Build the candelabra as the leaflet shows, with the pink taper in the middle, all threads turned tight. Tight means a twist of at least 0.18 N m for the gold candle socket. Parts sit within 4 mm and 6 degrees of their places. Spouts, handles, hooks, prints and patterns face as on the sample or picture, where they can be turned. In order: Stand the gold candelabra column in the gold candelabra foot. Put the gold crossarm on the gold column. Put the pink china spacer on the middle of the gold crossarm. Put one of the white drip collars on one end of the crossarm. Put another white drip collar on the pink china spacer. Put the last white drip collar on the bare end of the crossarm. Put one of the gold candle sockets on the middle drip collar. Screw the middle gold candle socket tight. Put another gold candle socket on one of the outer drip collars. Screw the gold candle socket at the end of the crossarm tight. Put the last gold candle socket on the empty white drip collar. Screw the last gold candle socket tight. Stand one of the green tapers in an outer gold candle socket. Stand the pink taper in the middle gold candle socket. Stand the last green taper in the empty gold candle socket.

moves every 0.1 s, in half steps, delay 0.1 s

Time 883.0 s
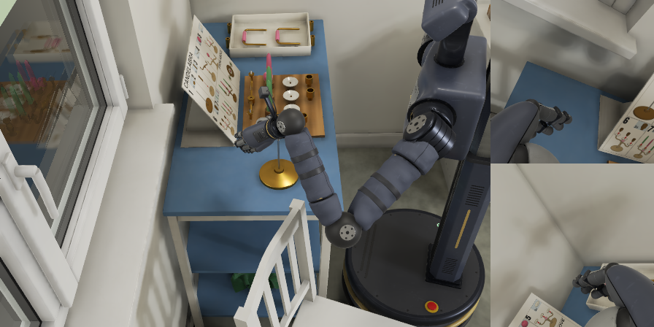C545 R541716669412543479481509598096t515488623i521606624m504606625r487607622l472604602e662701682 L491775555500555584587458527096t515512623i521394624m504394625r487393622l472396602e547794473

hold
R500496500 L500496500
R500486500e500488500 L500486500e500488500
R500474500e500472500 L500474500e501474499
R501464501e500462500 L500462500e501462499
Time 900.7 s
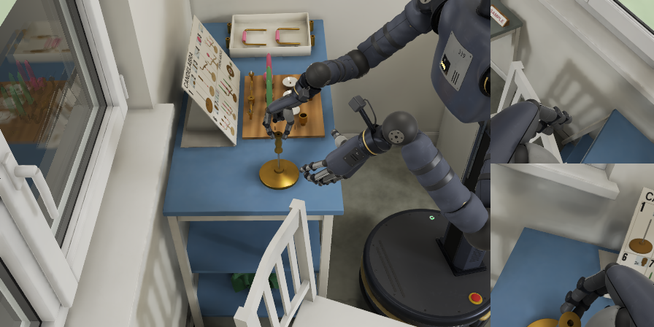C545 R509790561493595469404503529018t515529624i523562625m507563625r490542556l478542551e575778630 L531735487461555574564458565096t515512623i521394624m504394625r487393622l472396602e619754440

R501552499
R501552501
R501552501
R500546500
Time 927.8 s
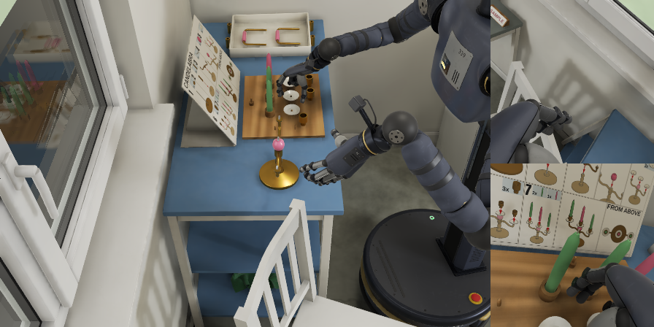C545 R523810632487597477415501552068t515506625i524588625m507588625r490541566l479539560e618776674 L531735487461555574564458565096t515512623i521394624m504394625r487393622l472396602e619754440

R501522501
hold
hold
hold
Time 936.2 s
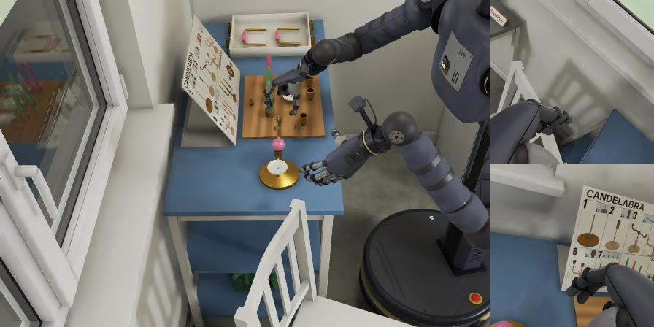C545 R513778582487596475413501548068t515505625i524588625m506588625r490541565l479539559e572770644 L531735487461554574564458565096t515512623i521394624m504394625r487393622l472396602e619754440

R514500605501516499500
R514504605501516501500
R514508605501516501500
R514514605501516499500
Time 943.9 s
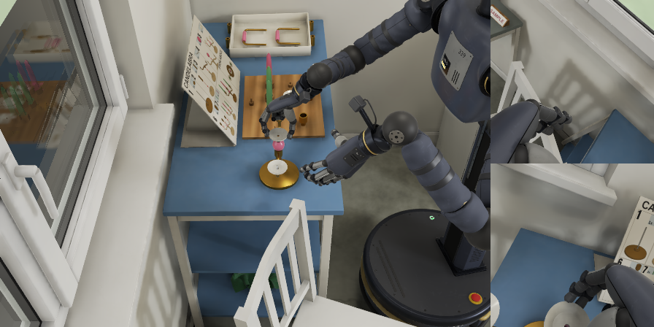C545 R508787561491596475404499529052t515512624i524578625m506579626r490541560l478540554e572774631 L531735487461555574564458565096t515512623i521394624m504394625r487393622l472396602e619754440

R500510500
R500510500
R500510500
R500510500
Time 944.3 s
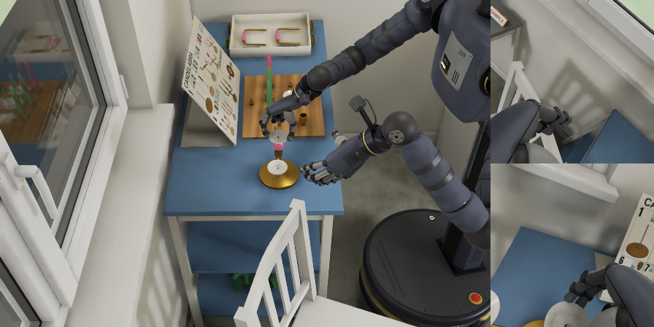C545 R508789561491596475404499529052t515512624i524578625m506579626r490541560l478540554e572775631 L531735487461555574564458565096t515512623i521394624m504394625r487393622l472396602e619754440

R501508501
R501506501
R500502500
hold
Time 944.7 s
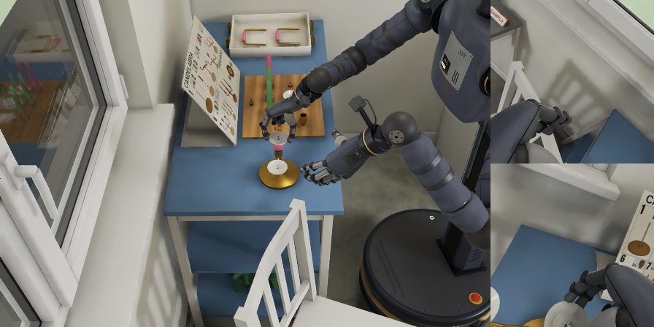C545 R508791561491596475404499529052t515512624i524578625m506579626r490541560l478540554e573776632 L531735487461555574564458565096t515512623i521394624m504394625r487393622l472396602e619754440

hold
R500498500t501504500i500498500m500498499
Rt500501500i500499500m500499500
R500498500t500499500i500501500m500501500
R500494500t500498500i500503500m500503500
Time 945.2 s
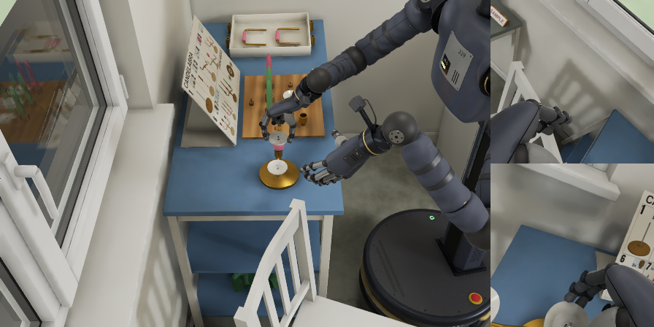C545 R508791561491596475404499529052t515511624i524578626m506579625r490541560l478540554e573776632 L531735487461555574564458565096t515512623i521394624m504394625r487393622l472396602e619754440

R500478500500502500500t500496500i500504500m500504500
R502462504500506500500t500494500i500508500m500508500r500500501l500500501
R506458529500512500500t500496500i500508500m500507500r500500502l500499502
R511462560500518500500r500498503l501498503
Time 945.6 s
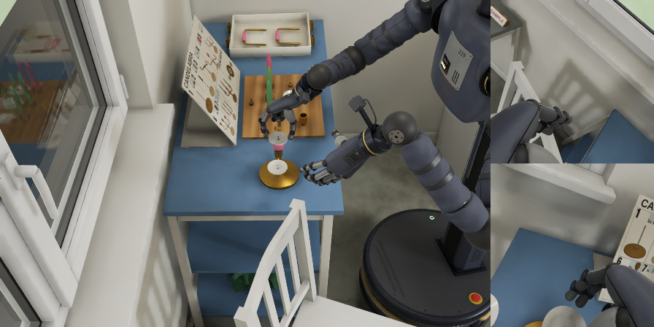C545 R508787561491596475405499531061t515507624i524583626m506584626r490541560l478541554e572774630 L531735487461555574564458565096t515512623i521394624m504394625r487393622l472396602e619754440

R515472586500522500500r500499503l501499503e509494550
R517480598501522499500l501499502
R517486601501522499500r500500502l500500502
R517490601500522500500r500500502
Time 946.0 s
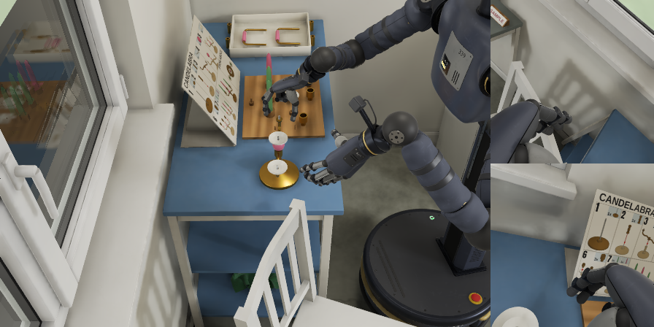C545 R511780578487596477411499545068t515505624i524588626m506588626r490540564l479539558e574773640 L531735487461554574564458565096t515512623i521394624m504394625r487393622l472396602e619754440

R517496601500524500500
R517504601501524499500r500501501
R517514601501524499500e544494565
R516522600500524500500e551492566
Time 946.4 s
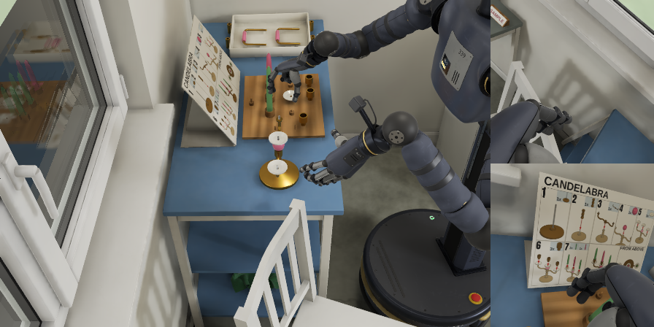C545 R515779600483596479420499560068t515505624i524589626m506588626r490540565l478539559e581774653 L531735487461554574564458565096t515512623i521394624m504394625r487393622l472396602e619754440

R516530597500524500500e556496560
R517540592501524499500e560496556
R517546590501524499500
R515552588500522500500
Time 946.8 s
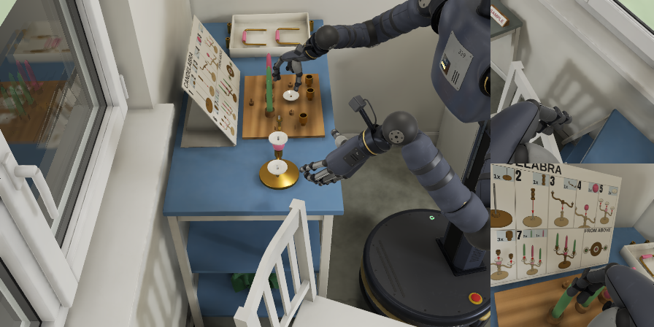C545 R518786621480596482432500573068t515505624i524589626m506588626r490540566l478539559e594772667 L531735487461555574564458565096t515512623i521394624m504394625r487393622l472396602e619754440

R515554588500522500500
R517554587500524500500
R515558583501524499500
R513564573501524499500e542496519
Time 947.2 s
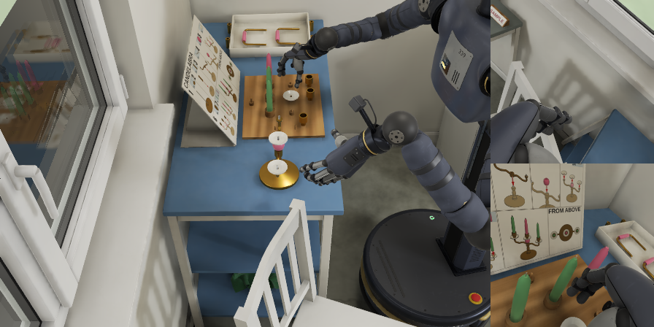C545 R522797641478596485446500584068t515505624i524589626m506588626r490540566l478539559e607771676 L531735487461554574564458565096t515512623i521394624m504394625r487393622l472396602e619754440

R509572548500522500500
R504576522501518501500
R502564504503512500500
R500544500
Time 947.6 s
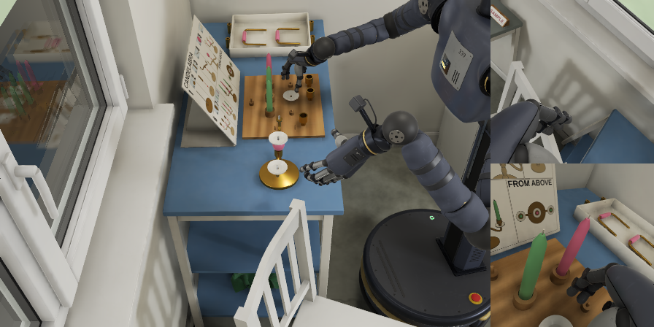C545 R523812652476596489460500592068t515505624i524589626m506588626r490540566l478539559e614773676 L531735487461555574564458565096t515512623i521394624m504394625r487393622l472396602e619754440

R500522500500502500500
hold
hold
hold
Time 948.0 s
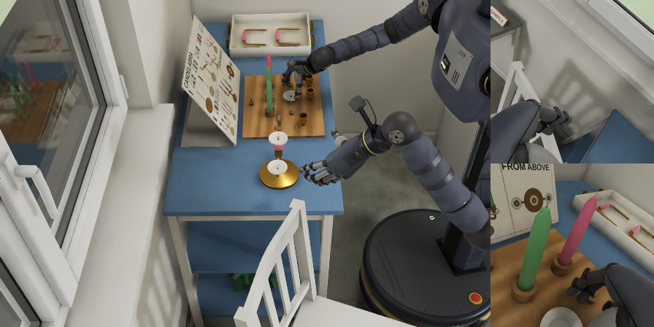C545 R523818652476597490462500593068t515505624i524589626m506588626r490540566l478539559e615775674 L531735487461555574564458565096t515512623i521394624m504394625r487393622l472396602e619754440

R500510497
R500522497
R500526500
R501522501t500505500i500497500m500496500
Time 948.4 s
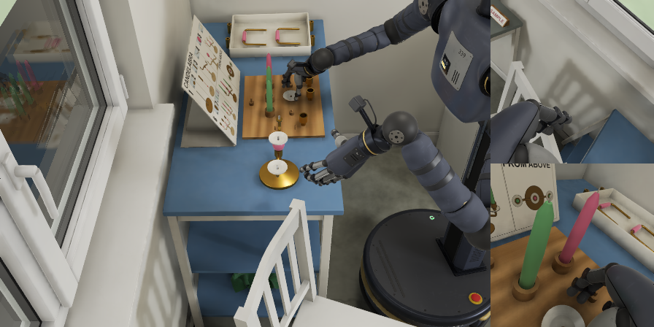C545 R523821652476597490462500593068t515505624i524589626m506588626r490540566l478539559e615776673 L531735487461555574564458565096t515512623i521394624m504394625r487393622l472396602e619754440

R500512500i500496500m500495500
R500506500t500505500i500496500m500495500
Rt500505500i500496500m500495500
Rt500505500i500496500m500495500
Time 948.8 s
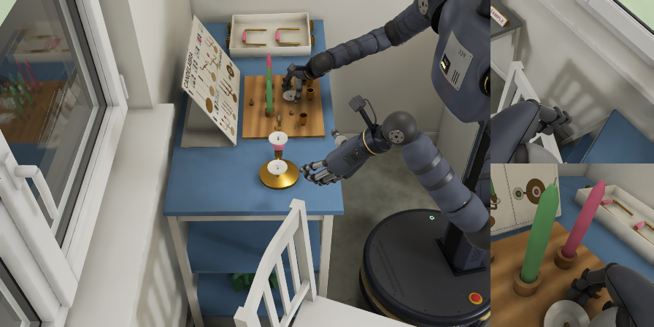C545 R523824652476597490462500593060t515510624i524585626m506584626r490540566l478539559e616777672 L531735487461555574564458565096t515512623i521394624m504394625r487393622l472396602e619754440

Rt500504500i500496500m500495500
Rt500499500i500495500m500499500
Ri500495500
Ri500495500
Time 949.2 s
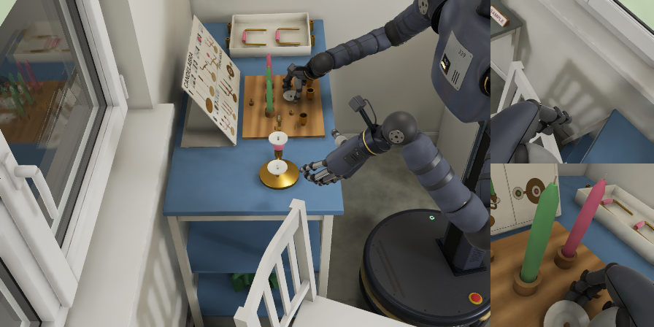C545 R523824652476597490462500593053t515512624i524580626m506580626r490540566l478539559e616777672 L531735487461555574564458565096t515512623i521394624m504394625r487393622l472396602e619754440

Rt500504500i500499500m500497499
Rt500507500i499498500m500496499r500500497l501501498
hold
Ri500496499r500500497l501500497
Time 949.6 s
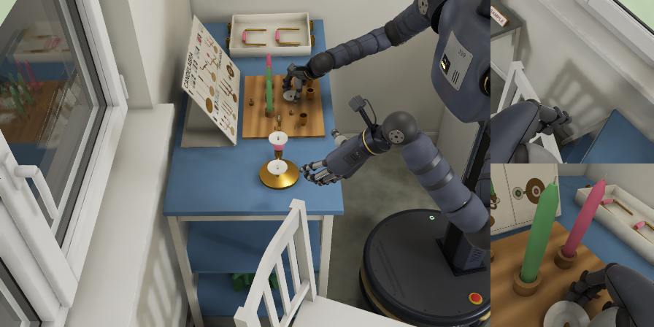C545 R523824652476597490462500593052t515512625i524579626m506579625r490540564l479539558e616777672 L531735487461555574564458565096t515512623i521394624m504394625r487393622l472396602e619754440

R500496500m500496499r500500497l500500498
R500478500500498500500l500500498e497488513
R500456500499496501500r500501498l500501498e493480520
R500430497499490501500
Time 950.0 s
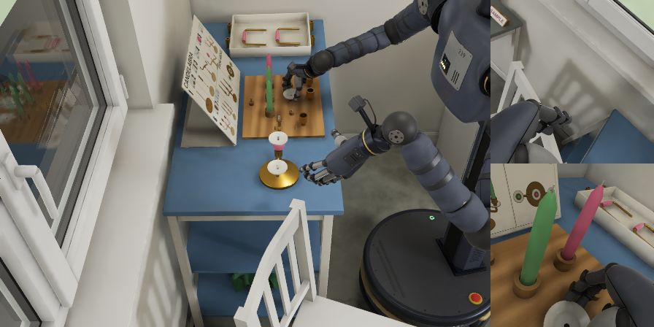C545 R523821652476597490461500592051t515512625i524578625m506579625r490540561l479540555e615776673 L531735487461555574564458565096t515512623i521394624m504394625r487393622l472396602e619754440

R498414493499482499500
R492412469499478499500t500506499i499498500r500501499l500500499
R487422443500476500500
R482434420500476500500e448498483
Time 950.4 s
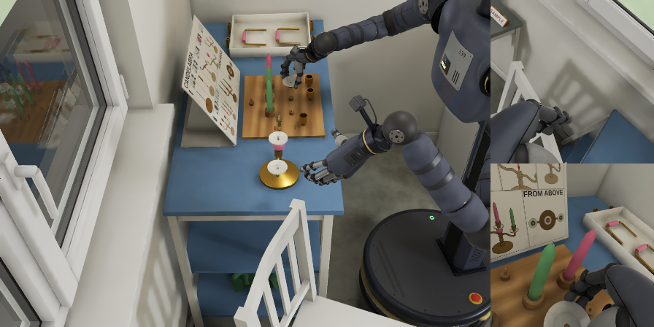C545 R522803647477596486449501586051t515512624i524578625m506579625r490541560l478540554e613771678 L532735487461555574564458565096t515512623i521394624m504394625r487393622l472396602e619754440

R480446411500478500500
R479454406500478500500
R479458404497476500500
R480464402497476500500
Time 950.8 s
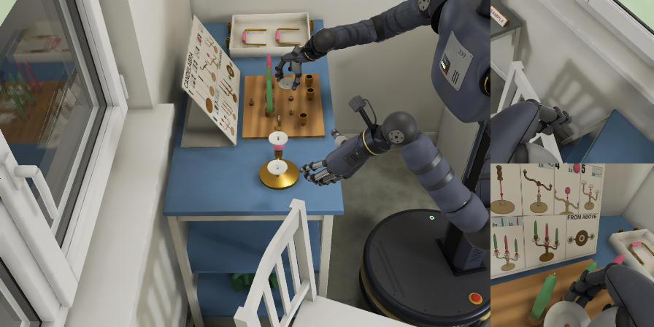C545 R518792627480596483435500576051t515512624i524579625m506579625r490542559l478540553e600772672 L531735487461555574564458565096t515512623i521394624m504394625r487393622l472396602e619754440

R480472399500478500500
R478480398500478500500e441508440
R477486397499478501500e447504439
R480492402497480500500e454504440
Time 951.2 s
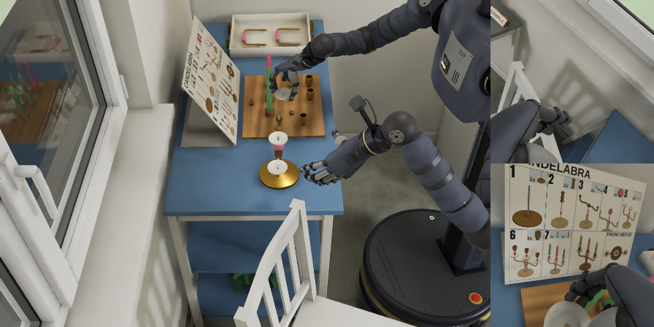C545 R514786605483596479423501564051t515512624i524579625m506579625r490542559l478540553e587775659 L531735487461555574564458565096t515512623i521394624m504394625r487393622l472396602e619754440

R483496413497482500500
R488506441500486500500
R492514466500492500500
R498510487
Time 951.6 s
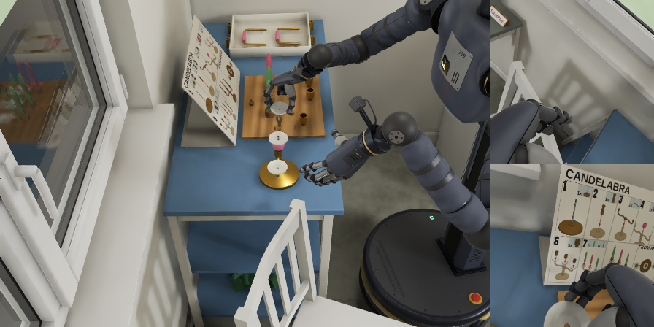C545 R510787589486596477416501555051t515512624i524579625m506579625r490542559l478540553e579775647 L531735486461555574564458565096t515512623i521394624m504394625r487393622l472396602e619754440

R500502497
R501500501499500501500
hold
hold
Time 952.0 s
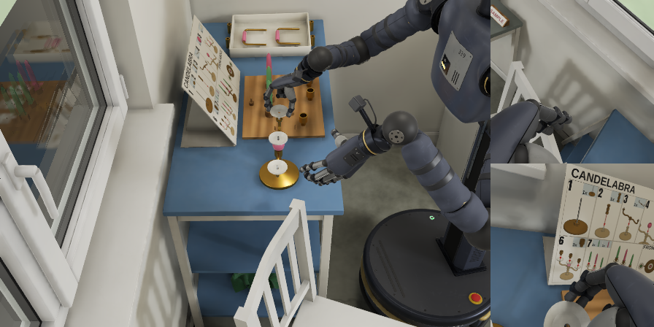C545 R510787588486596477416501554051t515512624i524579625m506579625r490542559l478540553e579776646 L531735487461555574564458565096t515512623i521394624m504394625r487393622l472396602e619754440

R500500500
R500504500
R499510501497500500500
R500512503
R500512503
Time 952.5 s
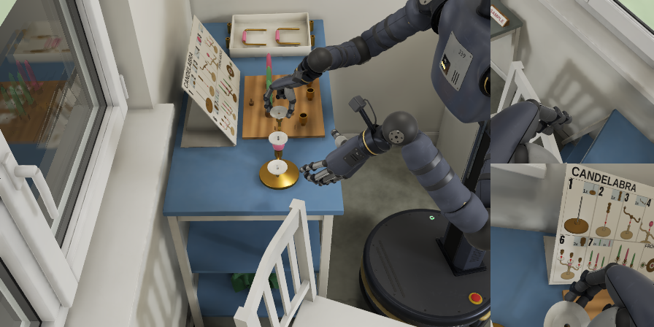C545 R510789588486596475416501554051t515512624i524579625m506579625r490542559l478540553e580776647 L531735487461555574564458565096t515512623i521394624m504394625r487393622l472396602e619754440

R501510501499500501500
R500510500
R500508500
R500510500
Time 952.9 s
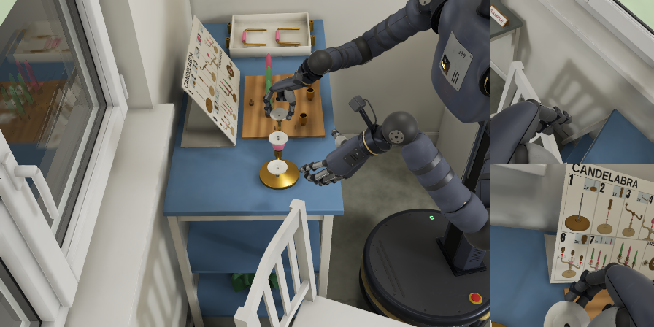C545 R510791588485596475416501554051t515512624i524579625m506579625r490542559l478540553e582777648 L531735487461555574564458565096t515512623i521394624m504394625r487393622l472396602e619754440

R500510500
R500510500
R500508500
R500508500
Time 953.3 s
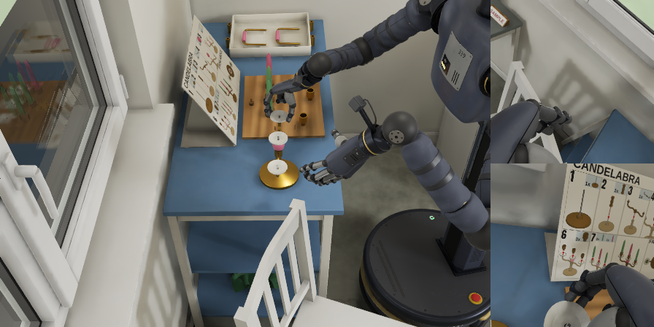C545 R510793588485596475416501554051t515512624i524579625m506579625r490542559l478540553e583778648 L531735487461555574564458565096t515512623i521394624m504394625r487393622l472396602e619754440

hold
R501502501
hold
hold
R500498500t500505500m500498500
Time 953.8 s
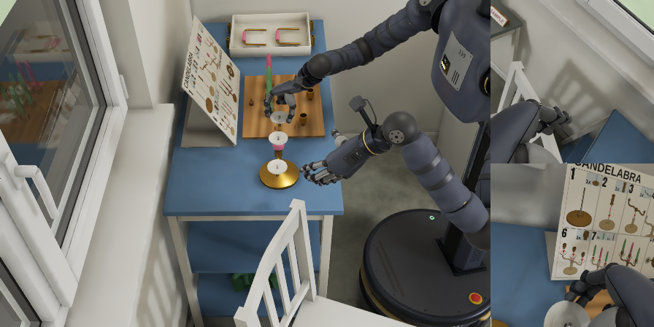C545 R510794588485596475416501554051t515512624i524579625m506579625r490542559l478540553e583778648 L531735487461555574564458565096t515512623i521394624m504394625r487393622l472396602e619754440

Rt500502500i500499500m500499500
R500498500t500499500i500501500m500501500
R500494500t500498500i500502500m500502500
R500480500501500499500t500497500i500504500m500503500
R503466503t500501500i500496500m501496500r500498507l501499506
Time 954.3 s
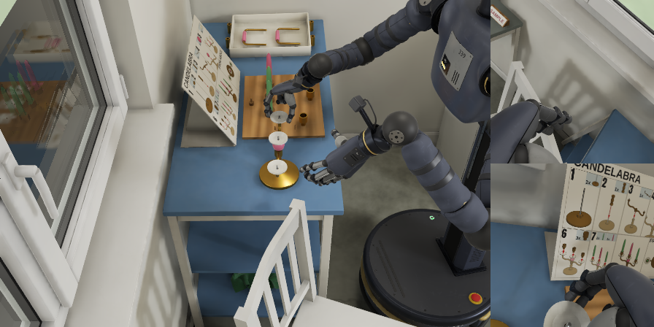C545 R510794588485596475416501554054t515511624i524580625m506580625r490542559l478540553e583778648 L531735487461555574564458565096t515512623i521394624m504394625r487393622l472396602e619754440

R514466518505496497500
R529474539512494495500r500499505l500499505
R543494560514492493500t500503500i500499500m500499500e519482554
R551516569515492492500t501508500i500498500m500498500r500501498l500500499e537484570
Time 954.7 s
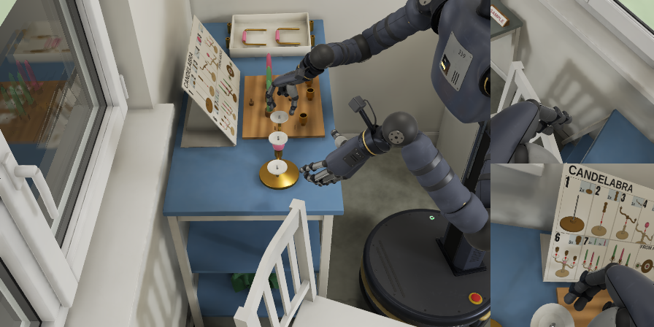C545 R513787593488597479415501552050t515511624i524576625m507577625r490540566l479539559e581776650 L531735486461554574564458565096t515512623i521394624m504394625r487393622l472396602e619754440

R551536569515492492500t500505500r500501500l501500500
R548548564514492493500t500505500r500500501
R545560558514492493500i500498500m500498500r500500501
R539566553515494492500t500505500i500497500m500497500r500500497l500500498
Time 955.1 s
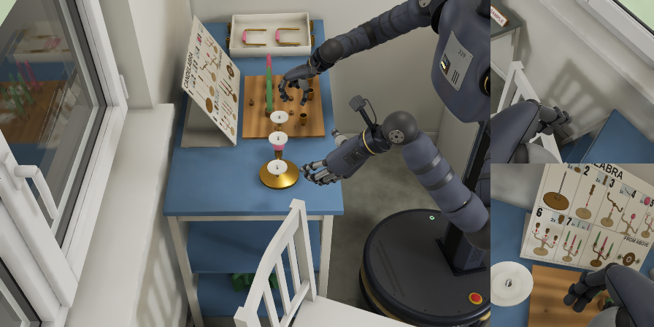C545 R524794608494599489412500547042t515517624i524575625m507575625r490540566l479539559e592773665 L531735487461555574564458565096t515512623i521394624m504394625r487393622l472396602e619754440

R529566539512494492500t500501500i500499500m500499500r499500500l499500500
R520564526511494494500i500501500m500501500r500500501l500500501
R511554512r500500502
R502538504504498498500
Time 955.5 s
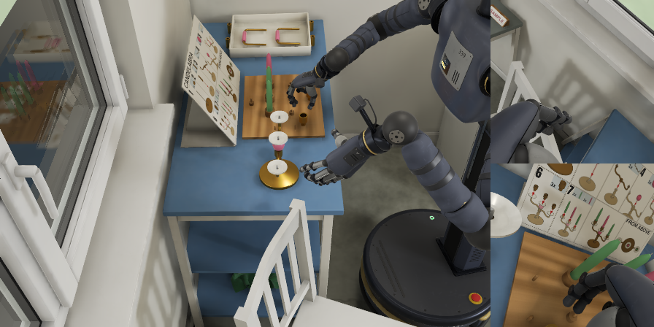C545 R531808617500600498409500542038t515520624i524573625m507573625r490540565l479539559e601771673 L531735487461555574564458565096t515512623i521394624m504394625r487393622l472396602e619754440

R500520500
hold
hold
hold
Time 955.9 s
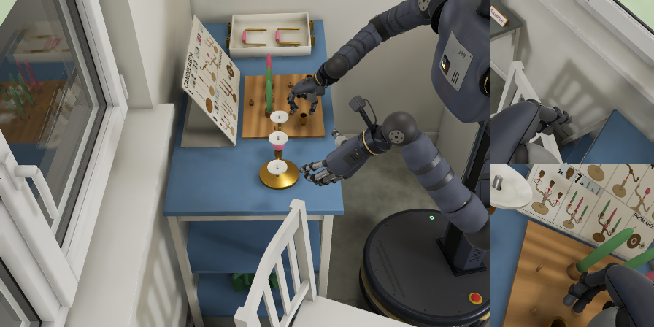C545 R532813617500600500409500541040t515519624i524574625m507574625r490540566l479539560e602772673 L531735487461555574564458565096t515512623i521394624m504394625r487393622l472396602e619754440

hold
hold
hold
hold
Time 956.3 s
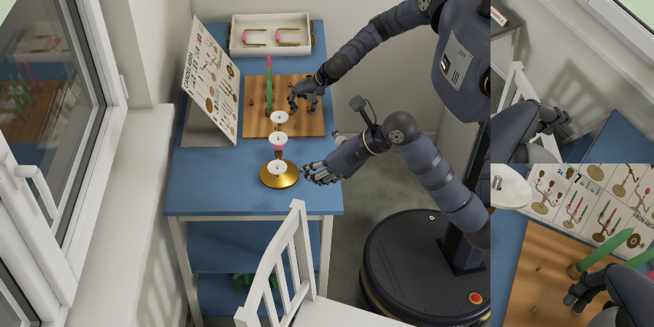C545 R532813618500600500409500541040t515519624i524574625m507574625r490540566l479539560e602772673 L531735487461555574564458565096t515512623i521394624m504394625r487393622l472396602e619754440

hold
R507498514
R515498529503502500500e512478526
R524500548507502498500
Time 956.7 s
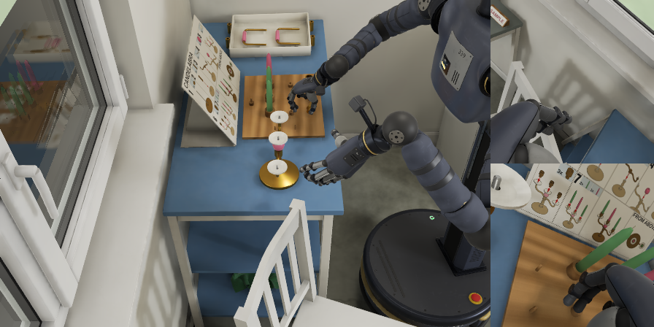C545 R532813618500600500409500541040t515519624i524574625m507574625r490540566l479539560e603771674 L531735487461555574564458565096t515512623i521394624m504394625r487393622l472396602e619754440

R531500559507500495500
R531500562507500495500
R528500556507500498500
R519510538504500498500
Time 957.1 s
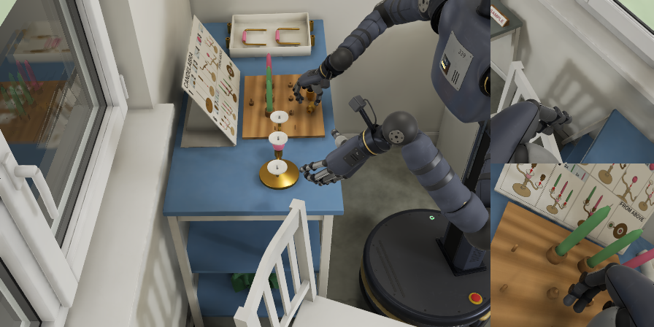C545 R538813630503600505409500542040t515519624i524574625m507574625r490540566l479539560e608763683 L531735487461554574564458565096t515512623i521394624m504394625r487393622l472396602e619754440

R510518519
R503514505501502499500
R501506501
hold
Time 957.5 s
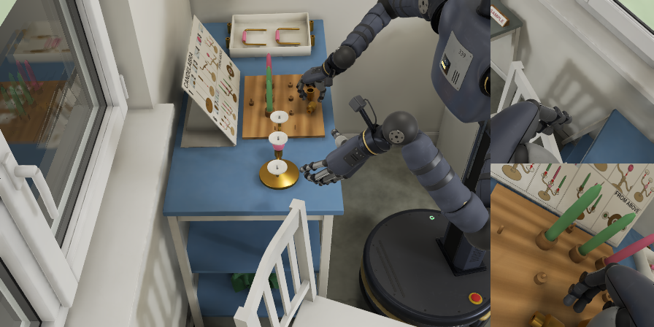C545 R541816636504600507410500543040t515519624i524574625m507574625r490540566l479539560e611759686 L531735487461555574564458565096t515512623i521394624m504394625r487393622l472396602e619754440

hold
R499512501501498501500
R499524501
R500532500
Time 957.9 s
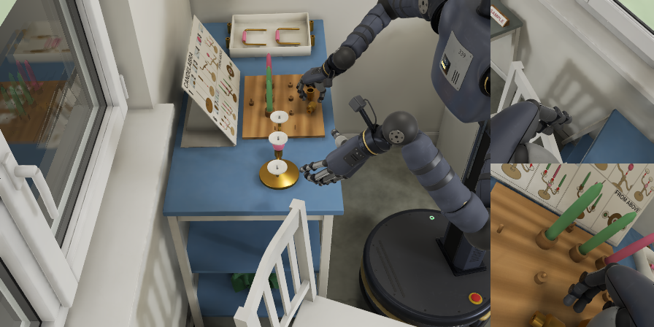C545 R541817636503600508409500542040t515519624i524574625m507574625r490540566l479539560e611759686 L531735487461555574564458565096t515512623i521394624m504394625r487393622l472396602e619754440

R500534500501500499500
R500530500
R500522500t500504500i500496500m500496500
R501514499t500505500i500495500m500495500
